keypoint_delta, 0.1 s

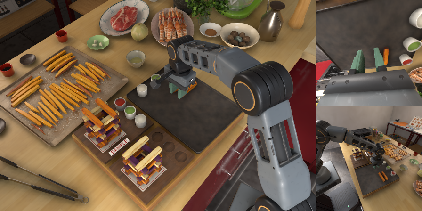R 66 797 712, -1 100 -1, -72 0 69, 26. Camera 930, 0 78 63, 100 1 0

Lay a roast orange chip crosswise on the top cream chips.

R523518539499500502499500502
